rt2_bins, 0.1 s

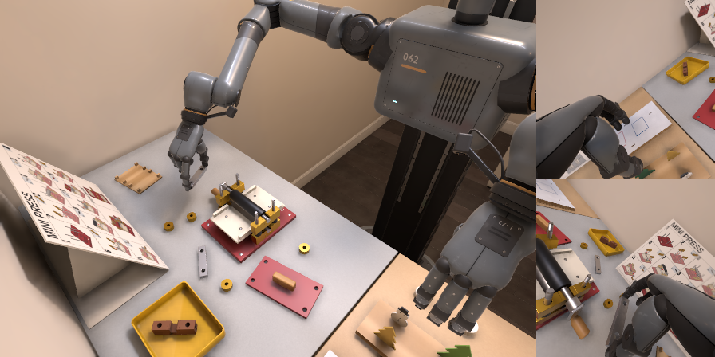R 555 -383 107, 0 -3 -100, 95 32 -1, 54, tips 16 -1 124, 28 93 125, 6 45 64, -13 42 57. L 536 218 255, 0 -1 -100, -100 0 0, 58, tips 17 -9 124, 27 -84 125, 6 -84 125, -16 -84 121. Base. Camera 848 213 666, -50 -53 -68, -71 71 -3

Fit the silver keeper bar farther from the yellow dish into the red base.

0 123 138 137 128 127 115 152 128 128 128 128 128 128 128 128 128 128 128 128 128 128 128 128 128 128 101 128 128 128 128 128 128 128 128 128 128 128 128 128 128 128
